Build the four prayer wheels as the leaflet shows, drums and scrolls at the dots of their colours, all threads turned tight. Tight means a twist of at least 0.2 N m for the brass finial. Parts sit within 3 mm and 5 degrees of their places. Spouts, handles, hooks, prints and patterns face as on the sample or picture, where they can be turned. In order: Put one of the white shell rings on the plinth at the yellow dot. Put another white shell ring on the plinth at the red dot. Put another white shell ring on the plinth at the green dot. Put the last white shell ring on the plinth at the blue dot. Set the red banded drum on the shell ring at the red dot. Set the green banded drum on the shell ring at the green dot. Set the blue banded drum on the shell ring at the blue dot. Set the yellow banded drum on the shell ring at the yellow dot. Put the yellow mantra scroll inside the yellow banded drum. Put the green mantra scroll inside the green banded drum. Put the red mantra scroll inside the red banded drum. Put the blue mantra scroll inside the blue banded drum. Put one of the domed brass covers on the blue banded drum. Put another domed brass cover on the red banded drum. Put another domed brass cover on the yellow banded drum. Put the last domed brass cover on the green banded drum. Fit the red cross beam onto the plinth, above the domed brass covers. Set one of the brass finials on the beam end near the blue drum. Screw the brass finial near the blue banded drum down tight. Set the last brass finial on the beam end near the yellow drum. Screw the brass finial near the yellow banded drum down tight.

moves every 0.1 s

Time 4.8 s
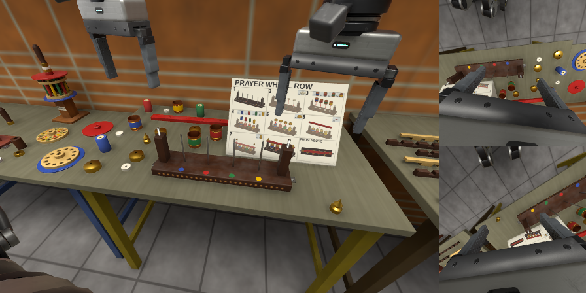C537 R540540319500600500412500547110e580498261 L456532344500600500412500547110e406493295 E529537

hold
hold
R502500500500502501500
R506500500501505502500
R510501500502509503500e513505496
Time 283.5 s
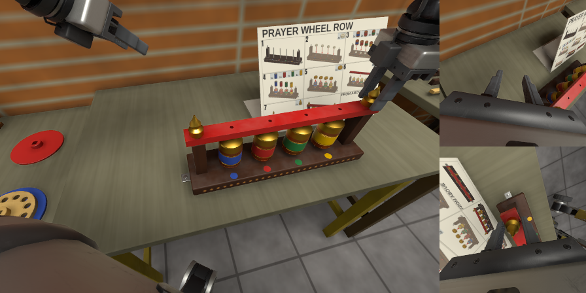C548 R585562340500600500514500401037e601523272 L461537351536571561586500449042e384526284 E522549

R499500500500448500500
R500500500500448500500
R500500500500448500500
R500500500500448500500
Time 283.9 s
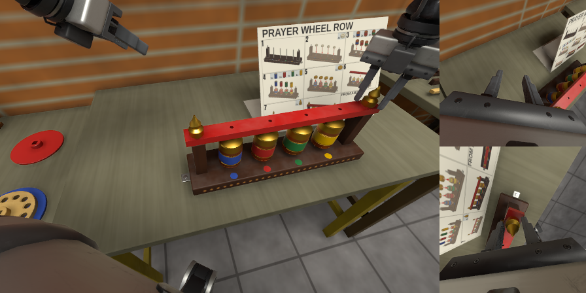C548 R585562340500600500580500440037e601522271 L461537351536571561586500449042e384526284 E522549

R500500500500448500500
R500500500500448500500
R500500500500448501500
R500500500500448501500
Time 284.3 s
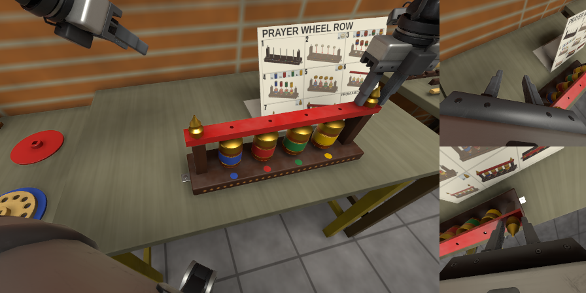C548 R585562340500600500599500515037e602522271 L461537351536571561586500449042e384526284 E522549

R501500500500448500500
R500500500500448500500
R500500500500448500500
R500500500500448500500
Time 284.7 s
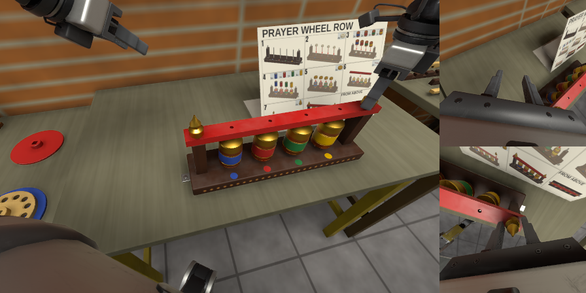C548 R585562340500600500559500581037e602522271 L461537351536571561586500449042e384526284 E522549

R500500500500448500500
R500500500500448500500
R500500500500448500500
R500500500500448500500
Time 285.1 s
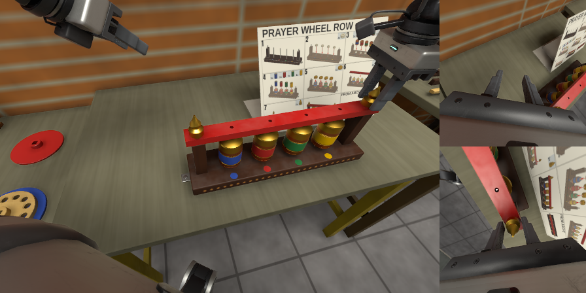C548 R585562340500600500485500599037e602521271 L461537351536571561586500449042e384526284 E522549

R500500500500448500500
R500500500500448500500
R500500500500448500500
R500500500499451500500
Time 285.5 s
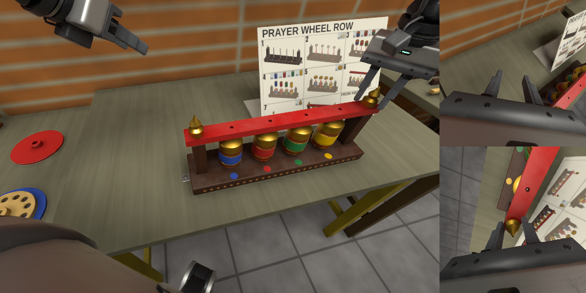C548 R585562340500600500419500559037e602521271 L461537351536571561586500449042e384526284 E522549

R500500500499463500500
R500500500500477500492
R500500500500496500500
R500500500500513500493
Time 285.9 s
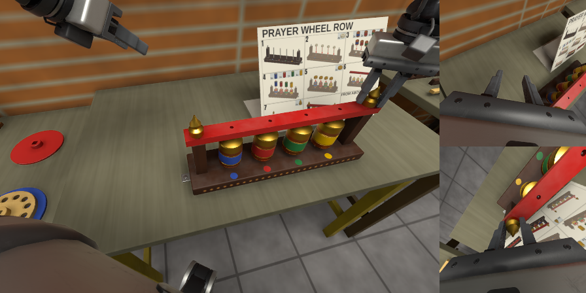C548 R585562340500600500408500539027e602521271 L461537351536571561586500449042e384526284 E522549

R500500500500532500500
R500500500500546500500
R500500500500551500500
R500500500500552500496
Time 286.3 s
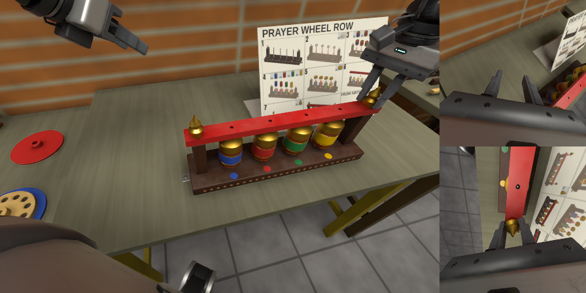C548 R585562340500600500453500588027e602521271 L461537351536571561586500449042e384526284 E522549

R500499500500552500500
R500499500500552500500
R501499500500552500500
R501499500500552500500
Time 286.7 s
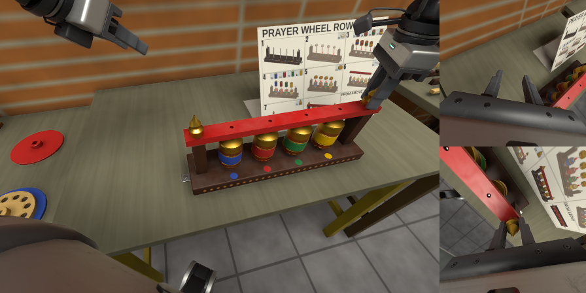C548 R585562340499600500529500596027e602521271 L461537351536571561586500449042e384526284 E522549

R501499500500552499500
R500499500500552499500
R500499500500552500500
R500499499500552500500
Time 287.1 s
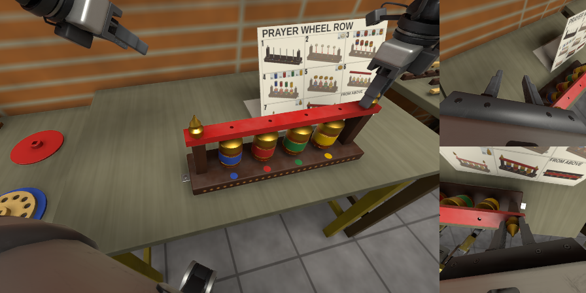C548 R585562340500600500588500547027e602521271 L461537351536571561586500449042e384526284 E522549

R500499499500552500500
R500499499500552500500
R500499499500552500500
R500499499500552500500
